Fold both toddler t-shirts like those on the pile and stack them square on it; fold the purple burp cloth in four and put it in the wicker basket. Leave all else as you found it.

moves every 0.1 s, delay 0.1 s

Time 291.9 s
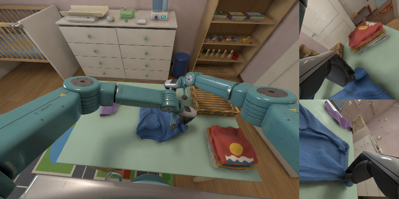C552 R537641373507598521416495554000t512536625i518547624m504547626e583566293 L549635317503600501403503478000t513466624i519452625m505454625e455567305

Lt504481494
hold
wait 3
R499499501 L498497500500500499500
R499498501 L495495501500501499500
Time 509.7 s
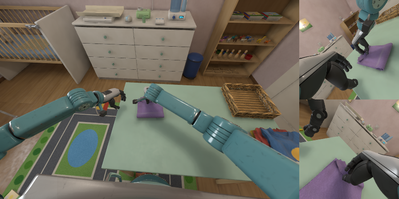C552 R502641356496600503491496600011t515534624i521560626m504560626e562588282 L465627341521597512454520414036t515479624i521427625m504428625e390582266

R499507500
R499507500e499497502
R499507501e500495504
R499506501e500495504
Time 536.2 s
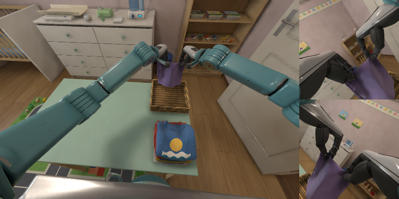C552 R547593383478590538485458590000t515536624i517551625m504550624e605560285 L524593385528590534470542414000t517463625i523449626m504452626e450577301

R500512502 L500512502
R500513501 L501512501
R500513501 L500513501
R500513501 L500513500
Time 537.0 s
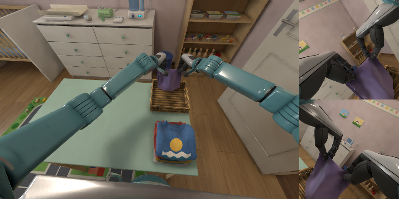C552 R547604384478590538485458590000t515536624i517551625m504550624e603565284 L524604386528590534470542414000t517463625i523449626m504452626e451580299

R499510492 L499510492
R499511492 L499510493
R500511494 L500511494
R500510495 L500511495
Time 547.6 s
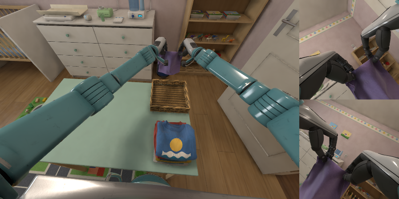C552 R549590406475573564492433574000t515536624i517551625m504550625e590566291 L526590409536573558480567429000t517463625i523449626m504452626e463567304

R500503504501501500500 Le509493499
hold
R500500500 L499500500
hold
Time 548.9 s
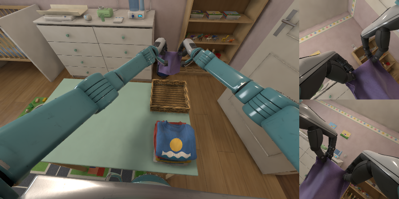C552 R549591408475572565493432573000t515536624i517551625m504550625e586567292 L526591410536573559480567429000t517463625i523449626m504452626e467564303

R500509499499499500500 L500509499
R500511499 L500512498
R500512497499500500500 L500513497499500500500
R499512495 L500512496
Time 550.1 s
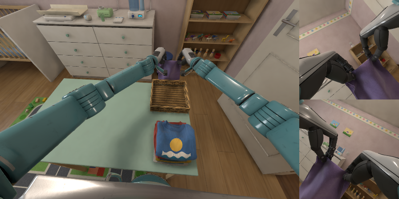C552 R548600398475576560492437577000t515536624i517551625m504550625e593574286 L525600400535576555478563426000t517463625i523449626m504452626e455572303

R498503485498500499500 L499503485498500501500
R498503486497500500500e511500494 L499502486498500501500
R499503486497499500500e512498495 L499502486497501501500
R499503486497499499500e511499494 L499503486497501501500
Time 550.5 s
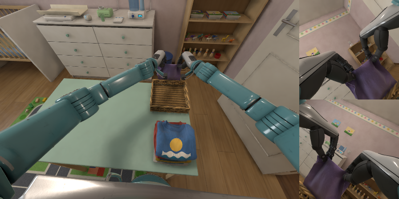C552 R548601391476578557491440579000t515536624i517551625m504550625e597575282 L525601393534578552477561424000t517463625i523449626m504452626e449576302

R498504486497499499500e509500494 L499504487497500502500
R499504487497500499500e508500494 L499504487497500501500
R499504487497500500500 L499504487497501501500
R499505487497499500500 L499505487497501501500
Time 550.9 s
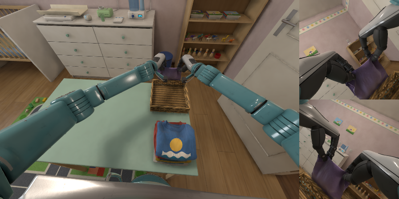C552 R547603385477581554489443582000t515536624i517551625m504550625e601575280 L524603387533581548476557421000t517463625i523449626m504452626e444577301

R499507487497499499500 L499507487497501501500
R499508488497500499500 L499508488497500501500
R498508489496500499500 L499508489497500502500
R499508490496499499500 L499509489497501502500
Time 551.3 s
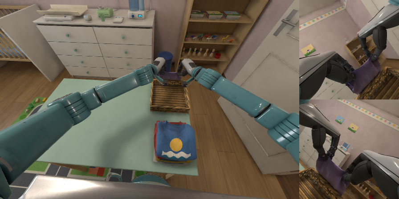C552 R547606380477584550489447584000t515536624i517551625m504550625e604576277 L524606382532584544474553419000t517463625i523449626m504452626e441579300

R499510490497499499500 L499510490497501501500
R499511491497500500500 L499510492497500501500
R499510493497500500500 L500510493497500501500
R500509495498499499500 L500509495498500501500
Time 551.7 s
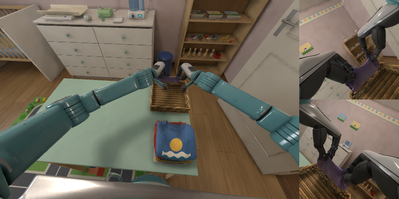C552 R546610376477586545488451586000t515536624i517551625m504550625e606577276 L523610378530586540472549417000t517463625i523449626m504452626e440580299

R500508496498499499500 L500508496498500501500
R500505498 L500506497
R500502499
hold
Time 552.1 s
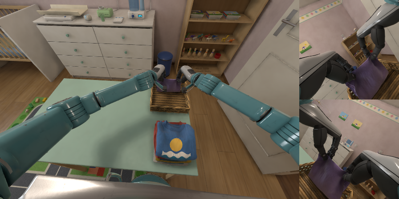C552 R546613374478587543486453587000t515536624i517551625m504550625e606577275 L523613376530587538472546416000t517463625i523449626m504452626e440582298

hold
hold
hold
hold
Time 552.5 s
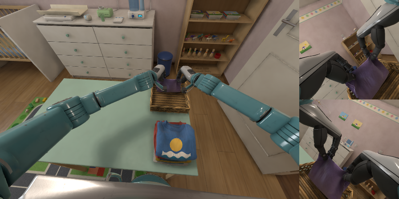C552 R546613374478587543486453587000t515536624i517551625m504550625e606578275 L523613376530587538472546416000t517463625i523449626m504451626e440582298

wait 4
R500500502 L500499502
R500499504 L500499504
R500498506 L501498506
R501498507 L501498507
R501499509 L501498509
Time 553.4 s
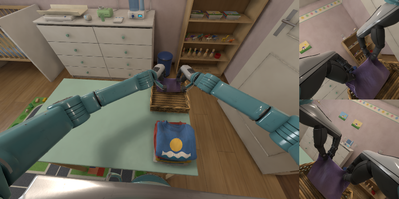C552 R546613376478587543486453587000t515536624i517551625m504550625e605577276 L524613377530587538472546416000t517463625i523449626m504451626e441581299

R501499510 L501498511
R501500512 L501500512
R501500512 L501501512
R501502510 L500502510
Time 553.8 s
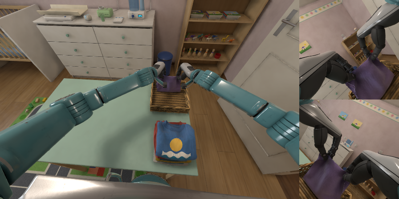C552 R547612380478587543486453587000t515536624i517551625m504550625e603575279 L524612382530587538472546416000t517463625i523449626m504451626e444579300

R501503507 L500503506
R500506500499500500500 L500506500499500500500
R499508495 L500508495499501501500
R499509492498500499500 L499509492499501501500
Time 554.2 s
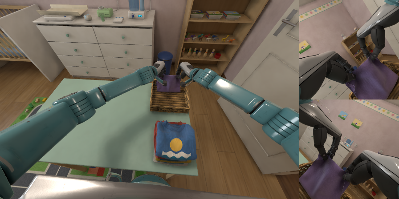C552 R547614383478588543486454588000t515536624i517551625m504550625e601575280 L524614384530588538472546416000t517463625i523449626m504451626e446578300

R499507491 L499507492498500501500
R499506491498500500500e505499497 L499506491
R499506491498500500500 L500506490498500501500
R500505491498500500500 L499506490
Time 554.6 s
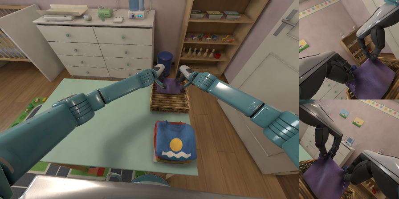C552 R546617379478589540486456589000t515536624i517551625m504550625e602576279 L524617381529589536471544415000t517463625i523449626m504451626e444580299

R500506490498500500500 L499506491498501501500
R499506491498499499500 L499506491
R499507492498499499500 L499507492498500501500
R499507492 L499507492
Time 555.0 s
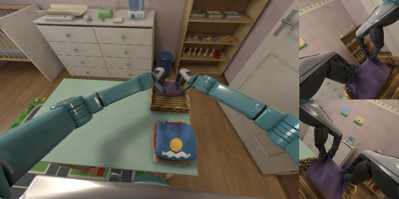C552 R546620375478590538485459590000t515536624i517551625m504550625e604577277 L523620377528590534469541414000t517463625i523449626m504451626e442582298

R499507491498500500500 L500507492498500501500
R499507491498500500500 L500507492
R499508492498500499500 L500507492498501500500
R500508493498500499500 L499508492498501501500
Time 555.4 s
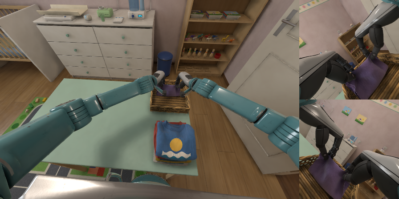C552 R546623371479591535485461591000t515536624i517551625m504550625e605578275 L523623373527591531469539413000t517463625i523449626m504451626e441583297

R499508492498499500500 L499508492498500501500
R499508492497499500500 L499508492497500501500
R499508492497500499500 L499507493497500501500e497499501
R499507493498500499500 L499507493498500501500
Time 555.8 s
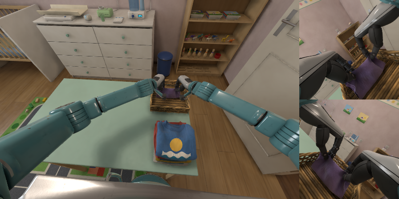C552 R545626368479592532484464592000t515536624i517551625m504550624e605579274 L523626369526592528468535412000t517463625i523449626m504451626e440585296

R499508493498499500500 L500508493498501501500
R500507494498499500500 L500508493498501501500
R500506495498500499500 L500506495498500501500
R499505496498500499500 L500505496
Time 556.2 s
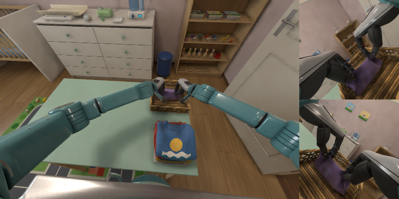C552 R545629364480594529483467593000t515536624i517551625m504550624e606580273 L522630366525594525467532411000t517463625i523449626m504451626e440585295

R499504497 L500504497499500500500
hold
hold
hold
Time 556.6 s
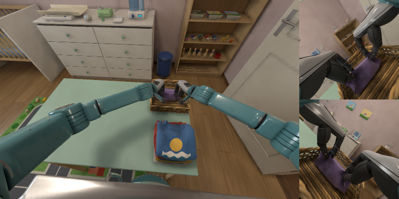C552 R545631363480594527483469594000t515536624i517551625m504550624e606580273 L522631365524594524467531411000t517463625i523449626m504451626e440586295

hold
R500501499499500500500 L500501499499500500500
R500502499 L500502499
R500503498498500500500 L500503498498500501500
R500505497497500500500 L500504497498501501500
R500506496497500499500 L500505496497501501500
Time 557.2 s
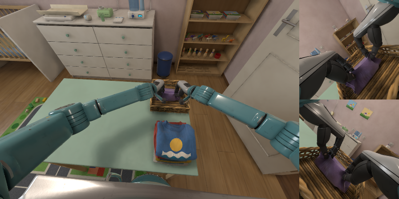C552 R545632362480595526483471594000t515536624i517551625m504550624e606580273 L522632364524595522467529410000t517463625i523449626m504451626e440586295

R499506496497499499500 L499507495497501502500
R499506496497499499500 L499507496497500502500
R499506496497499499500 L500507496497500501500
R499507496496500499500 L500507496496501502500
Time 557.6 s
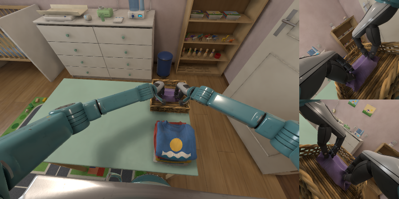C552 R545635361481596521482475595000t515536624i517551625m504550624e606580274 L522635362522596518465525410000t517463625i523449626m504451626e440586295

R500507496495500499500 L500507496496501502500
R500507496495499499500 L500506496496500502500
R499506496496499499500 L499506496496500502500
R499506496496499499500 L499506497496501501500
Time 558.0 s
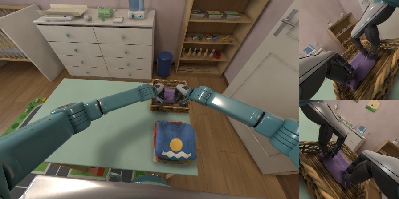C552 R545638359483597515481482596000t515536624i517551625m504550624e605579275 L522638360520597512464518409000t517463625i523449626m504451626e441585295

R500505497496500499500 L500505497496501501500
R500504498 L500504498
R500503498498500500500 L500503499498500501500
R500502499 L500502499
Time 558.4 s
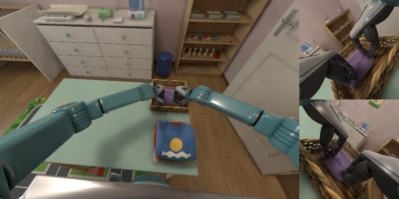C552 R544640357484598510480487597000t515535624i517551625m504550624e604578276 L522640359518598507463513408000t517463625i523449626m504451626e442585296

hold
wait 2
Rt502516494i502488495m500498498 Lt500480493i497511496m501506497
Rt501505498i503500499m500508500 Lt499494497i498499499m500494499
Rt500491500i502516501m500514501 Lt499510499i499485500m500484500
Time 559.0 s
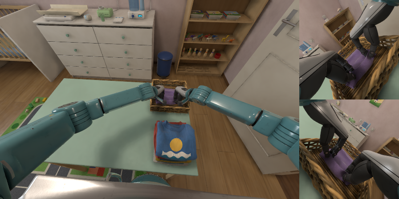C552 R544640357484598509480488597000t515535624i518551625m504550624e604578276 L522640359518598506463512408000t517463625i523448626m504451626e442585296

Rt500486500i502521500m500518501 Lt499515499i499481500m500482500
Rt500484501i501520500m500516501 Lt499518500i499480499m500485499
Rt500491500i501510499m500509500 Lt499510500i499490499m500489499
Rt500497500i500503500 Lt500503500
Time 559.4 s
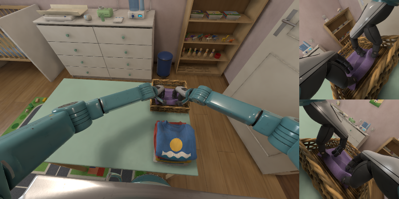C552 R544640357484598509480488597029t515524624i521570626m504568625e604578276 L522640359518598506463512408028t515475624i521431626m504434626e442585296

hold
Ri500499500 Li500501500
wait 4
R500500501 L500500501
Re500496502
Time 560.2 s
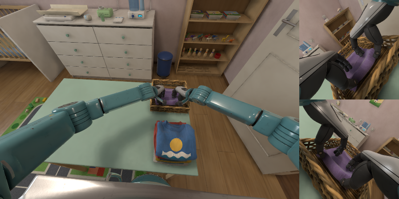C552 R544640357484598509480488597035t515521624i521572625m504572625e604578276 L522640359518598506463512408035t515478624i521428625m504428625e442585296

R500499501
L500499500
hold
hold
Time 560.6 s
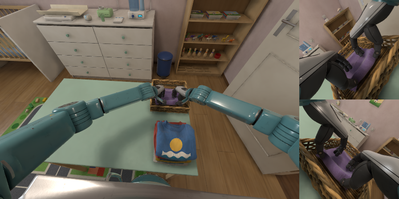C552 R545640357484598509480488597035t515521624i521572625m504572625e604577277 L522640359517598506463512408035t515478624i521428625m504428625e442585296

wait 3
R500498501 L500498501
R500495501 L500496501
R500492501501500500500 L500493501501500500500
R500490500 L500490500
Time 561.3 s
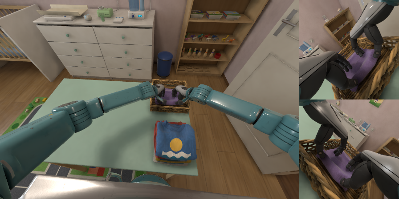C552 R544639357484598509480488597035t515521624i521572625m504572625e604577277 L522639359518598506463512408035t515478624i521428625m504428625e442584296

R500489500501500500500 L500488500501500500500
R500487501 L500487501501500499500
R500486500501500500500 L500486501e495494504
R500486500501500500500 L500486500501500499500e495493505
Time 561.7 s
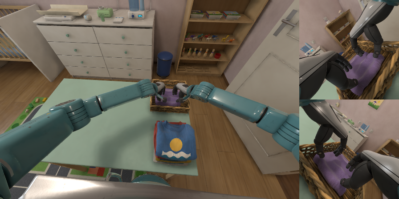C552 R545634358484598510480486597035t515521624i521572625m504572625e606575277 L522634360518598507463514408035t515478624i521428625m504428625e441583297

R500488500 L500487500e496495503
R500489500501500501500 L500489500501500500500
R500492500 L500492500
R500495500 L500495500
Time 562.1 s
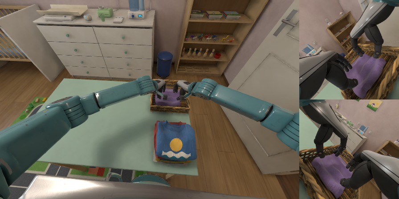C552 R545629358483598512480485597035t515521624i521572625m504572625e608574276 L522629360519598509463515408035t515478624i521428625m504428625e439581298

R500497500 L500497500
hold
hold
hold
R501496500t500494500i500506500m500506500 L498496500t500506500i500493500m500494500
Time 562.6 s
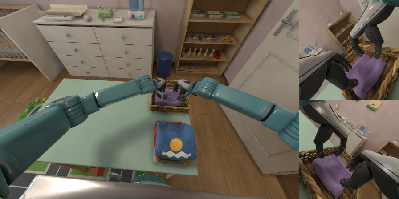C552 R545627358483598512480485597035t515521624i521572625m504572625e608573276 L522628360519598509463515408035t515478624i521428625m504428625e439581299

R503492499501500499500t500489500i500512500m500512500 L496492499501500500500t500512500i500488500m500489500
R505487497t500484500i500516500m500516500 L493487499t500517500i500483500m500484500
R506483496501500499500t500482500i500518500m500518500 L491483498501499500500t500518500i500483500m500483500
R507479495502500500500t500481500i500517500m500518500 L488480497502499501500t500518500i500482500m500482500
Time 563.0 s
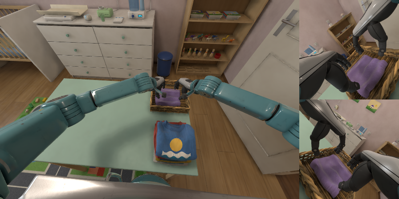C552 R546623357484598513480484597061t515509624i521585625m504585625e610572276 L520623359519598510463516408062t515492624i521414625m504414625e437580299

R508478494502501500500t500482499i500516499m500518500 L487478495502500501500t500518498i500484499m500482500
R509478493502501499500t500488498i500511499 L486477495502500500500i500489499
R510479493502500499500i500506499 L485478495502500500500
R510480492502500499500e513487493 L485481494502500501500e482491501
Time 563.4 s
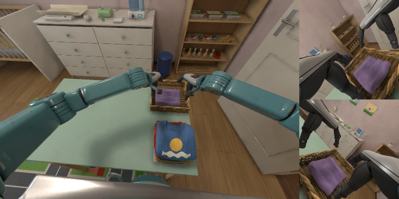C552 R550614354485597517481481596096t515489623i521605624m504605625e615568273 L514614357518597513464519409096t515511623i521395624m504395625e430578299

R510482491 L485482494502500501500t500501500
R510483491501500499500 L484483493501499501500
R510483491501501498500 L483484493501499501500
R510484489501501498500 L482484492501499501500
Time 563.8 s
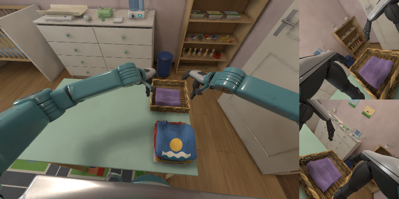C552 R554606351486597519480479596096t515488623i521606624m504606625e620563270 L507606355517597516464521409096t515513623i521394624m504394625e423574299

R509485488501501499500 L482485491501499501500
R510485488501501499500 L482485490501499502500
R511485488501501498500 L482485490
R511486487 L481486490501499501500
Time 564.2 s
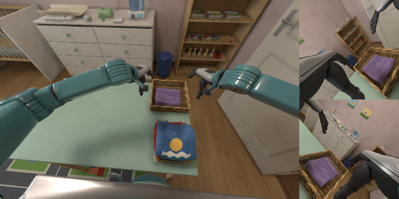C552 R559599346489597521482477596096t515488623i521606624m504606625e624560266 L499599351515597518465523409096t515512623i521394624m504394625e415572297

R510487486501500499500 L480487489502499502500
R511487485501501498500 L480488487
R511488484501501498500 L480488487501499501500e481489493
R511489483501501499500 L479488486501499501500
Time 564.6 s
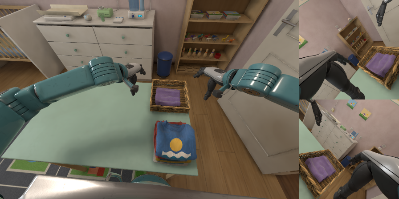C552 R563593339492597523482476595096t515488623i521606624m504606625e629556260 L490593346513597521466524409096t515512623i521394624m504394625e407569294

R512489483501501499500 L478489486501499502500
R512490482501501498500 L478490485
R511491482 L478491485501499501500
R510493483500501499500 L479492486501499501500
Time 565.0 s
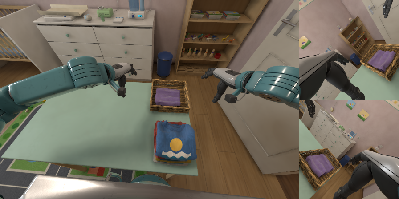C552 R568589332494597525483475595096t515488623i521606624m504606625e633553253 L481589340511597523466525409096t515512623i521394624m504394625e398565290

R509494485501501499500 L482494487501499501500
R507496488 L486497490
R505497492500500499500 L490498494500500501500
R503499496 L495499497
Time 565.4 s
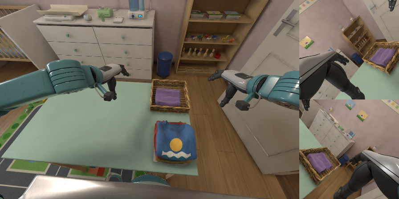C552 R572586326495597526484474595096t515488623i521606624m504606625e636550246 L474586335509597524467526409096t515512623i521394624m504394625e391562284

hold
hold
hold
hold
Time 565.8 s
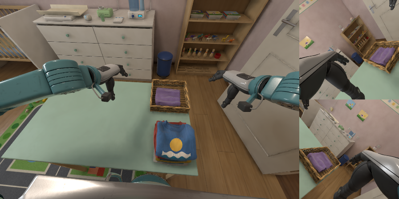C552 R573586325496597525483474595096t515488623i521606624m504606625e637549244 L473586334509597524467526409096t515512623i521394624m504394625e390561283

hold
hold
hold
hold
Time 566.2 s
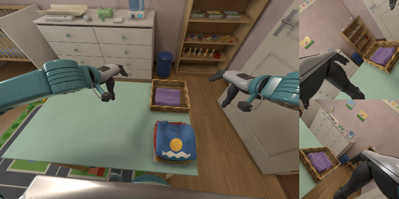C552 R573586325496597525483474595096t515488623i521606624m504606625e637549244 L473586334509597524467526409096t515512623i521394624m504394625e390561283

hold
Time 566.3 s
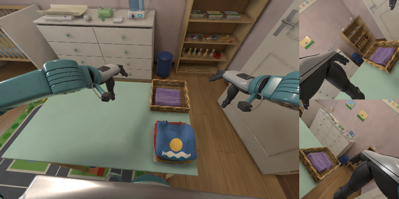C552 R573586325496597525483474595096t515488623i521606624m504606625e637549244 L473586334509597524467526409096t515512623i521394624m504394625e390561283

hold
hold
hold
hold
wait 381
done
